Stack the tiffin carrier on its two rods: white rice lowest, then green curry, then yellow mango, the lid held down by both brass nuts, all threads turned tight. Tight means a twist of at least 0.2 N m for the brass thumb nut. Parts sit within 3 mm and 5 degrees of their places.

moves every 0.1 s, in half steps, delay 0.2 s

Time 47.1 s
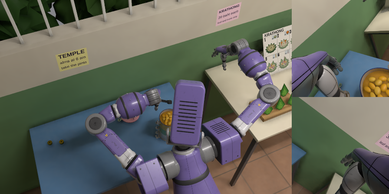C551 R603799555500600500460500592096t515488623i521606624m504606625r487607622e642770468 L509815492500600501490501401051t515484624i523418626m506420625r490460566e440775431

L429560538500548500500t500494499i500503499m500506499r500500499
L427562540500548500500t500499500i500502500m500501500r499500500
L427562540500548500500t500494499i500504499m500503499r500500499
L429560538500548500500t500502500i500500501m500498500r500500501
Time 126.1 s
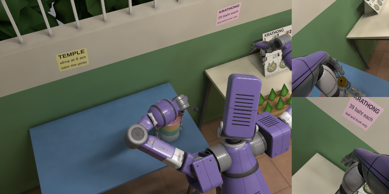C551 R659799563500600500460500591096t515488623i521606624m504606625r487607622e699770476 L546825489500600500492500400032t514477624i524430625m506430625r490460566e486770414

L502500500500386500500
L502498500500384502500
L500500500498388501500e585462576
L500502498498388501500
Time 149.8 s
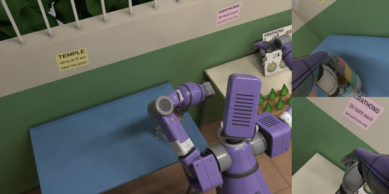C551 R659799563500600500460500591096t515488623i521606624m504606625r487607622e699770476 L547827488500600500599500489019t516470624i524436625m506437625r490460564e513760444

L500498500500612500500t501476491m500512495e403572442
L498498501500610498500t501478492i498512496r500499497
L498500501500612498500t501479493i498511497m500511496
L500500500500610500500t501480493i499509497m500509496r500499497e439550419
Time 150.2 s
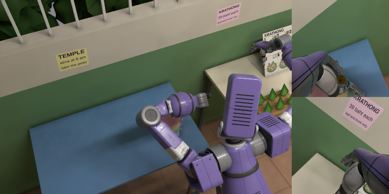C551 R659799563500600500460500591096t515488623i521606624m504606625r487607622e699770476 L547827488500600499566500425018t516469624i524436625m505437625r490460561e497767434

L500500500500606500500t500482494i499508498m501508497
L500500500500604498500t500485495i499507498m501508497r500499498
L500500500500604498500
L500500502500602498500t500486496m500508497r500499499
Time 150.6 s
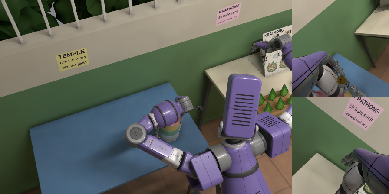C551 R659799563500600500460500591096t515488623i521606624m504606625r487607622e699770476 L547827488499600499493499400018t515470624i524436625m505437625r490459557e484779419

L500500502500604500500r500499499
L500500500500610500500
L500500500500614500500
L500500500500612500500
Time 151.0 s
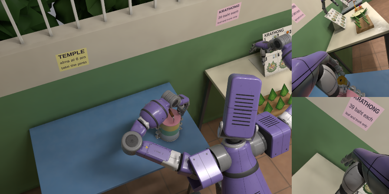C551 R659799563500600500460500591096t515488623i521606624m504606625r487607622e699770476 L546827488500600500429500430019t515470624i524436625m506437625r490457556e481788416

L500500500500614500500
L500500500500612500500e551508586
L500500500500612500500e558492582
L500498498501612502500
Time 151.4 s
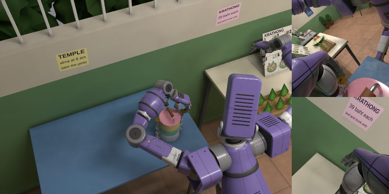C551 R659799563500600500460500591096t515488623i521606624m504606625r487607622e699770476 L546827489500600500400500493019t515470624i524436625m506437625r490457556e487794431

L500498498501614502500e567482572
L500500500500612502500e564454557
L500498500500602502500e561426537
L500498500501588502500i499506499m500507497e553418521
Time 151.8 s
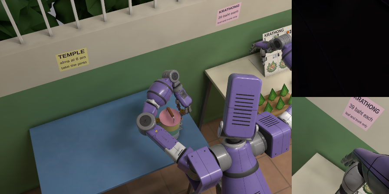C551 R659799563500600500460500591096t515488623i521606624m504606625r487607622e699770476 L547827489501600500433501575019t515471624i523437625m506437625r490457556e499793447

L498498500501558502500e537436509
L498498500500526500500
Lt501486496i499505498
Lt501487496m500506497
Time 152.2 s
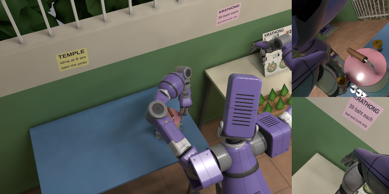C551 R659799563500600500460500591096t515488623i521606624m504606625r487607622e699769476 L547827489500600500484500599019t515471624i524436625m506437625r490457556e510779453

Lt501489497i500504499m500506498
L499498498501498502500t500495499i500502500m500503499
L498498500502494500500t499500500i500500501m500501500
L498498500500490500500t500501500i500499500m500499500
